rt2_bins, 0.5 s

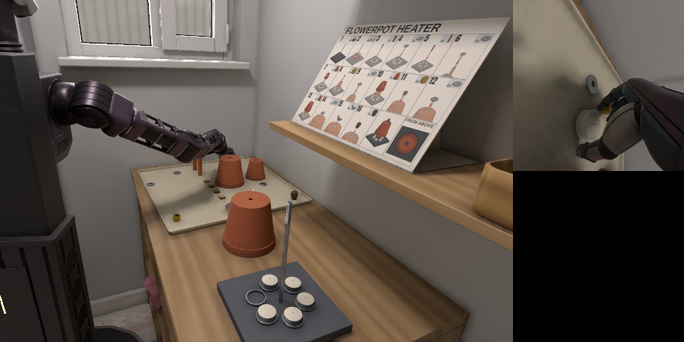R 578 -532 806, -4 -47 -88, 100 -8 0, 35, tips 12 7 105, 12 72 105, 5 37 62, -8 34 55, -18 33 50. Base. Camera -762 -467 1319, 92 -13 -37, -12 -99 5

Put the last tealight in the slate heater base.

0 129 128 125 128 128 128 165 128 131 128 128 124 128 128 128 128 128 128 128 128 128 128 128 128 128
